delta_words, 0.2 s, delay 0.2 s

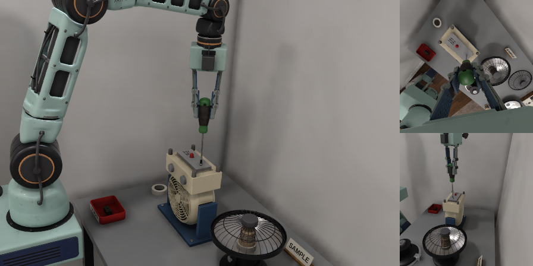R 42 441 1165, 1 100 2, 100 -1 -2, 31. Base. Camera 841, 3 40 92, 100 -7 0

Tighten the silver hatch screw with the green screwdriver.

R left 3 down 4 away 2 cw 54 close 9 B500500500
